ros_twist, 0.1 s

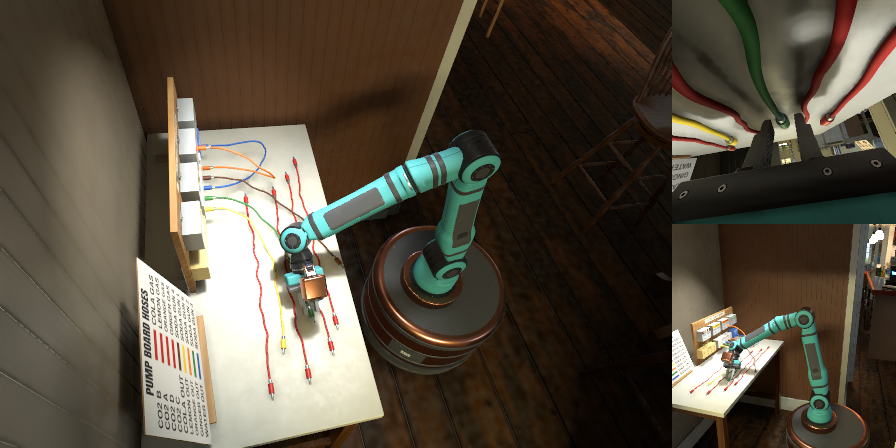R 666 147 18, -4 74 -67, -100 -5 0, 27. Camera 908 648 1229, -28 -52 -81, -94 31 12

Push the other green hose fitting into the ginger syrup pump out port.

twist: {linear: {x: 0.000, y: 0.000, z: 0.000}, angular: {x: 0.00, y: 0.00, z: 0.00}}
gripper: {position: 0.027}
